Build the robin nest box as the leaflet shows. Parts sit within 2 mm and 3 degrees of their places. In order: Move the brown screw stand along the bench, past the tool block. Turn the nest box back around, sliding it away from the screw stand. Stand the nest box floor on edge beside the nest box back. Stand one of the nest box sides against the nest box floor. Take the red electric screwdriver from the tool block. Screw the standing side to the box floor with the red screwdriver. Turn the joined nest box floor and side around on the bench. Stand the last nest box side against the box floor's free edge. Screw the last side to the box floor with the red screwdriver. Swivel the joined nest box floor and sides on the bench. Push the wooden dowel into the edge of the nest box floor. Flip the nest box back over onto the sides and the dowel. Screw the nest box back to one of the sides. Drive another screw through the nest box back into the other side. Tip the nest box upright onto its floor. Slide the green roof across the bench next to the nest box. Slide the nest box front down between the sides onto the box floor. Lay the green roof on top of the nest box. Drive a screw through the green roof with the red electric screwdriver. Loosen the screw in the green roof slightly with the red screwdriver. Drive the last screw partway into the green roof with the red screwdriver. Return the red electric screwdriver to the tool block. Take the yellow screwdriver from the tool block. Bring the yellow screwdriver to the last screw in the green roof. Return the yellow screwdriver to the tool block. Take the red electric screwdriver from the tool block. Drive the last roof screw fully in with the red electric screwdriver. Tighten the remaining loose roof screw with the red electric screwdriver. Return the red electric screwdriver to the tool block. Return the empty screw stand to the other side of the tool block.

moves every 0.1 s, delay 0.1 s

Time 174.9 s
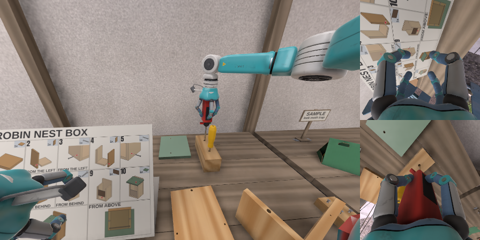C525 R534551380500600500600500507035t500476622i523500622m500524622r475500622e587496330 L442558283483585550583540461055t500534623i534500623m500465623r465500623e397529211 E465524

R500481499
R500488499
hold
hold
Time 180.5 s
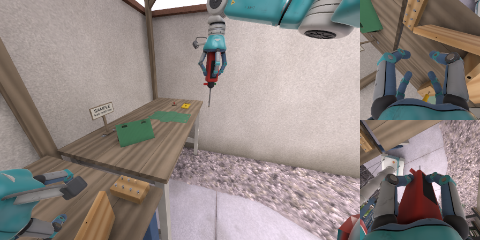C525 R534509380500600500600500507035t500476622i522500622m500524622r475500622e586473332 L442558283483585550583540461055t500534623i534500623m500465623r465500623e397529210 E465524

B509467511
R501497498 L501498497
Rm499452449
Rm499452449
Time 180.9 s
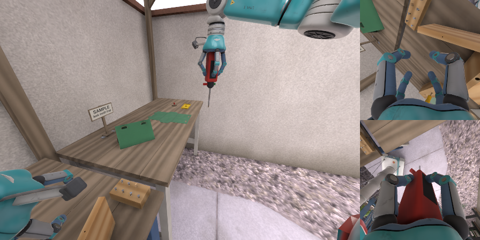C525 R534509380500600500600500507035t500476622i522500622m500524622r475500622e586473333 L442558283483585550583540461055t500534623i534500623m500465623r465500623e398529211 E465524

Rm499452449
R502498499m499452449
Rm499452449
Rm499452449
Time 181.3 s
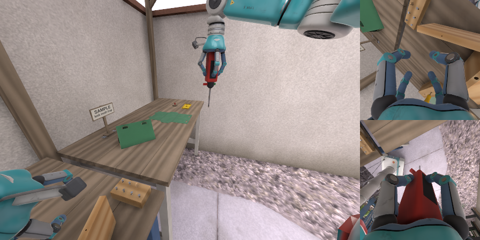C525 R534509380500600500600500507035t500476622i522500622m500524622r475500622e586473333 L442558283483585550583540461055t500534623i534500623m500465623r465500623e397529211 E465524

Rm499452449
Rm499452449
Rm499452449 B500500500
Rm499452449 E510504
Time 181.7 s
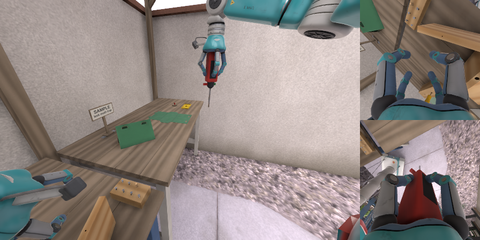C525 R534509380500600500600500507035t500476622i522500622m500524622r475500622e586473333 L442558283483585550583540461055t500534623i534500623m500465623r465500623e397529211 E465524

Rm499452449 E533515
R499498499m499452449 E565529
Rm499452449 L499499499 E598543
Rm499452449 E626555
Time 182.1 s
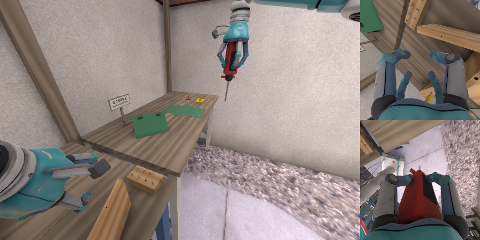C530 R567507369500600500599500485035t500476622i522500622m500524622r475500622e607471311 L455556295494585553572540444055t500534623i534500623m500465623r465500623e396527234 E478530

Rm499452449 E644563
Rm499452449 E651567
R500497499m499452449 E646565
Rm499452449 E629557
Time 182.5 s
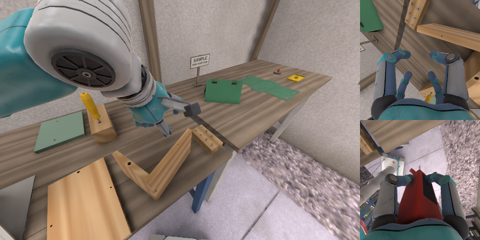C546 R637501305500600500571500430035t500476622i522500622m500524622r475500622e636465235 L503550310526585546526540412055t500534623i534500623m500465623r465500623e419521295 E513545

Rm499452449 E603545
Rm499452449 E568530
Rm499452449
Rm499452449
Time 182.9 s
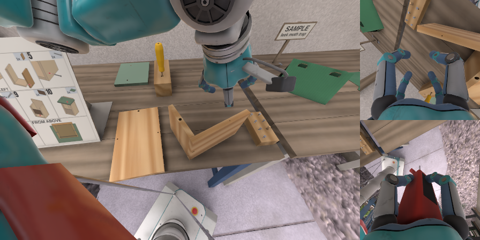C555 R654498255500600500543500410035t500476622i522500622m500524622r475500622e629462189 L530547305540585534494540409055t500534623i534500623m500465623r465500623e446518320 E533554

Rm498452449
Rm498452449
R499497498m498452449 L500499499
Rm498452449
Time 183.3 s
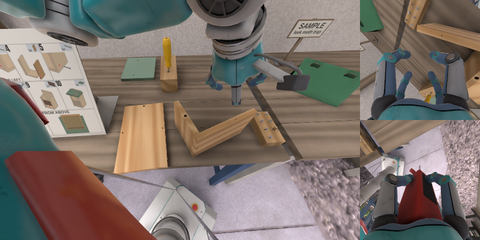C556 R655497251500600500540500408035t500476622i522500622m500524622r475500622e628462185 L533546305541585533491540409055t500534623i534500623m500465623r465500623e449517322 E535555

Rm498452449 Lt500501500i501500500
Rm498452449 L499497499501501501500
Rm498452449 L499497499501503502500
Rm498452449 L498496499502506503500
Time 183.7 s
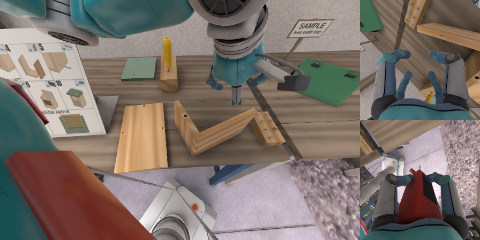C556 R655497250500600500540500408035t500476622i522500622m500524622r475500622e628461185 L533546304541585533489541409056t500535623i535500623m500465623r465500623e450517322 E535555

Rm498452449 L497494499503509505500
Rm498452449 L497492499504513506500
Rm498452449 L496492499505515508500
Rm498452449 L495492499505516509500
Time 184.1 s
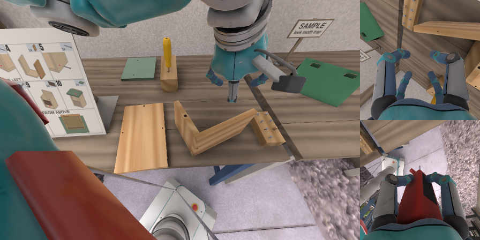C556 R655497250500600500540500408035t500476622i522500622m500524622r475500622e628461185 L532544304539587531470544416056t500535623i535500623m500465623r465500623e451512326 E535555

Rm498452449 L494492498505517509500
Rm498452449 L494493498505517508500
Rm498452449 L493493498505517508500e501483511
Rm498452449 L493494497504517508500e501483510
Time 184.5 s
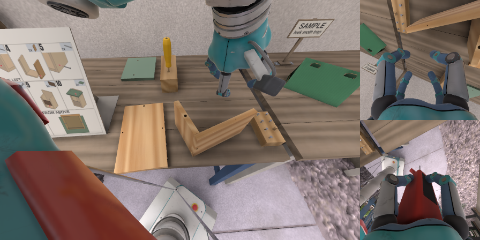C556 R655497250500600500540500408035t500476622i522500622m500524622r475500622e628461185 L529541304536589528444545430056t500535623i535500623m500465623r465500623e452506330 E535555

Rm498452449 L492495497504517508500
R499498499m498452448 L492497497504517508500
Rm498452448 L491498497504517508500
Rm498452448 L491498498504517507500
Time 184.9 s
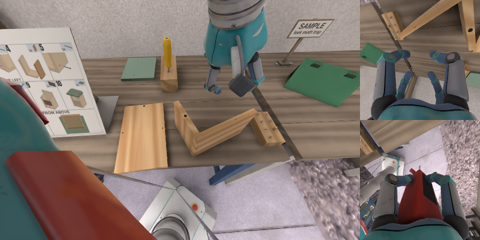C556 R655498250500600500540500408035t500476622i522500622m500523622r475500622e628462185 L526541303532591526424541450056t500535623i535500623m500465623r465500623e452500333 E535555

Rm498453449 L492498497504518507500
Rm498453449 L492499497504518507500
Ri454500449m498453449 L492500497503517507500
Rt500539470m498453449 L491500497503517507500
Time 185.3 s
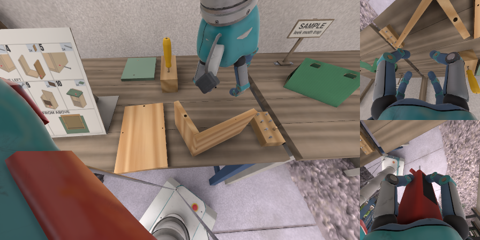C556 R655498250500600500540500408034t500476622i522500622m500523622r474500622e628462185 L522541302529593523410534474056t500535623i535500623m500465623r465500623e451495336 E535555

Rm498453448 L491501498503518507500
Rm498453448 L492501498503518507500
Rm498453448 L492502497503518507500
Rm498453448 L492502497503518506500
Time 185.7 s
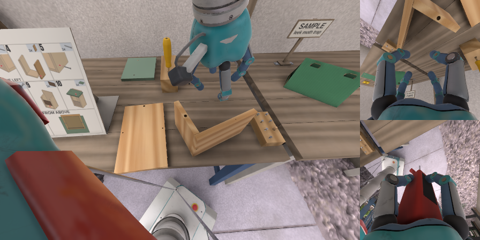C556 R655498250500600500540500408034t500476622i522500622m500523622r474500622e628462185 L519542301525595520403525501056t500535623i535500623m500465623r465500623e450491337 E535555

Rm498453448 L492502498502518506500
Rm498453448 L493502498502518506500
Rm498453448 L492503498502518506500
Rm498453448 L493503498502518506500e501489503
